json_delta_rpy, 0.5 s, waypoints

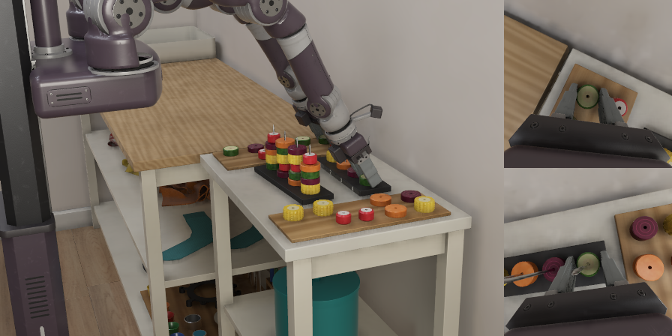R 613 -94 33, 50 1 -87, 1 -100 0, 47. L 659 261 25, 48 14 -87, 27 -96 0, 40. Base. Camera -131 -1592 638, 28 90 -33, 95 -31 -4

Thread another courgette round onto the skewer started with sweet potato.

{"right": {"position": {"x": 0.1, "y": -0.2, "z": 66.4}, "rotation": {"roll": 0.0, "pitch": 0.1, "yaw": -2.0}, "grip": 0.60}, "left": {"position": {"x": -5.1, "y": -13.4, "z": 62.8}, "rotation": {"roll": -0.1, "pitch": -0.3, "yaw": -0.5}, "grip": 0.40}, "base": {"forward": 0.0, "left": 0.1, "turn_left": 0.0}}
